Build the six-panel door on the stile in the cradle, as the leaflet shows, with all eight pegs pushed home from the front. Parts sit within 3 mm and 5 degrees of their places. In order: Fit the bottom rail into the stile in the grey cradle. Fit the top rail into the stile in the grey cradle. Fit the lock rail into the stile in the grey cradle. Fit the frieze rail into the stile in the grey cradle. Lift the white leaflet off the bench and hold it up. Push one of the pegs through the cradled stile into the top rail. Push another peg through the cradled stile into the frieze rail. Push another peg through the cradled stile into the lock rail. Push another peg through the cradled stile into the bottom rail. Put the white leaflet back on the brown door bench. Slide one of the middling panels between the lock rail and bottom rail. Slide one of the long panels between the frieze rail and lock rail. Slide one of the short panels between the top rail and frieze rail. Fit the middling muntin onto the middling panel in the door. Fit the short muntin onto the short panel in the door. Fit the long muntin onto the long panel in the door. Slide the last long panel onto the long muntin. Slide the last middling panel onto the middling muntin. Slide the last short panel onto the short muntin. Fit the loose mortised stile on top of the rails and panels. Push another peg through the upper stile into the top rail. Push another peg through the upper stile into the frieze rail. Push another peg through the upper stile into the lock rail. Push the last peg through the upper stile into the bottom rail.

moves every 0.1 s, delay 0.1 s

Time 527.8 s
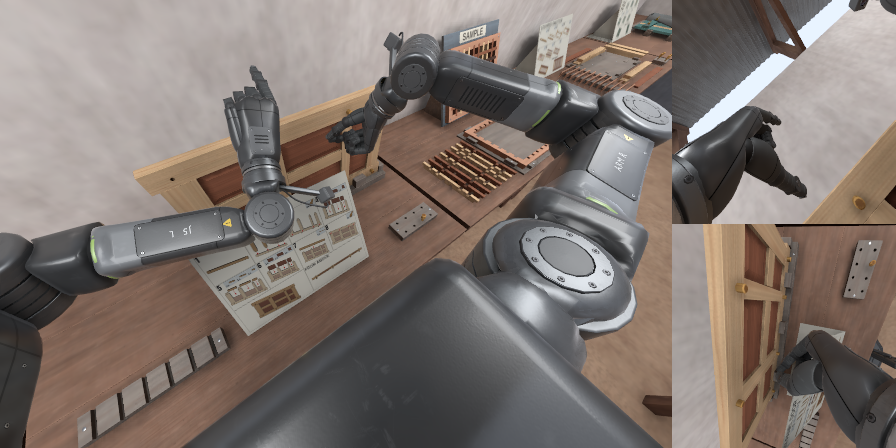C555 R497577365409540508541587528000t515542623i517554626m506544568r490542560l478540555e598548323 L462552349455518588480594471072t515512623i515394623m506457575r490460566l479461560e403560267 E465555

B481447500
B480444500
B479443500
B479441500
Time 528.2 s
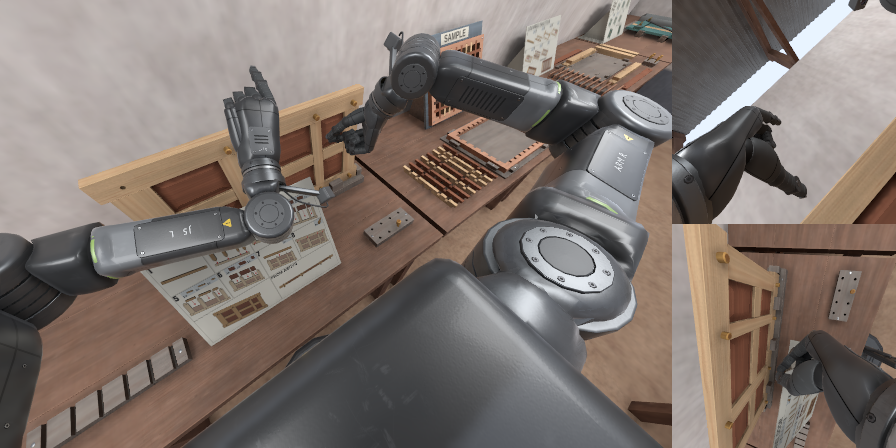C555 R497577365409540508541587528000t515542623i517554626m506544568r490542560l478540555e601548324 L462552349455518588480594471072t515512623i515394623m506457575r490460566l479461560e405560267 E465555

B478440500
Ri501498499 B478439500
B478438500
B478438500
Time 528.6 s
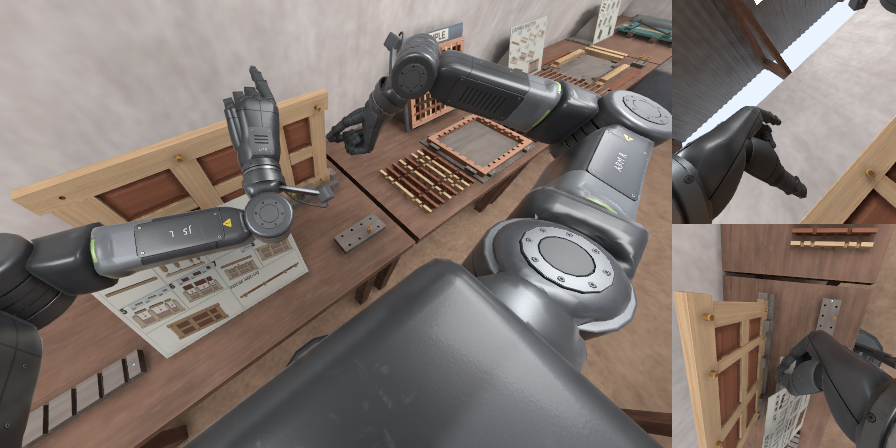C555 R497577365409540508541587528000t515542623i517554626m506544568r490542560l478540555e600548324 L462552349455518588480594471072t515512623i515394623m506457575r490460566l479461560e405560267 E465555

B478440500
B478442500
B479442500
B480445500
